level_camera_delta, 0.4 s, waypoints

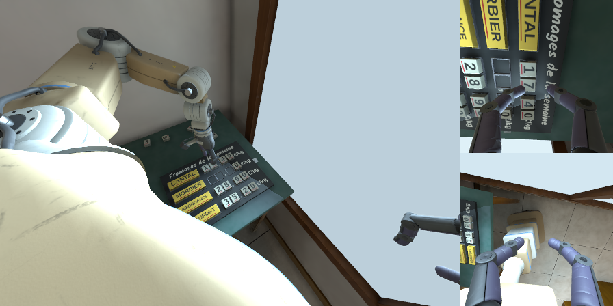R 316 298 20, 0 100 0, 64 0 -77, 40, tips 0 -29 146, 0 28 147. L -89 510 370, 1 100 0, -60 1 80, 36, tips 0 26 145, 0 -27 146. Base. Head 40 52. Camera 1432, 0 79 61, 100 0 0

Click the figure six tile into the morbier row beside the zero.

R499500500500500500499t500500500i500500500 L418483558499443500504t500503501i500498501
